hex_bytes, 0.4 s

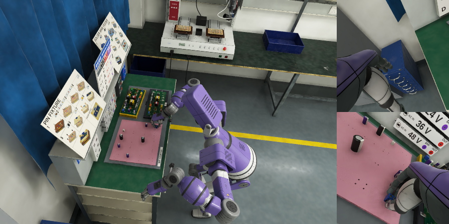R -9 1443 1180, 0 100 0, -99 0 11, 11, tips 15 34 124, 23 60 125, 6 59 126, -10 40 65. L -7 1283 572, 0 100 0, 98 0 19, 96, tips 15 12 123, 21 -106 124, 4 -106 125, -13 -107 122. Base. Camera 1480, 4 73 68, 100 -6 0

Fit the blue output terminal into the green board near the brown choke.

74F80066A800800800FFF8048287F27FB7EE7F87FF7ED7F78008017DC800800800800800800000800800800800800800800800800800800800800800800
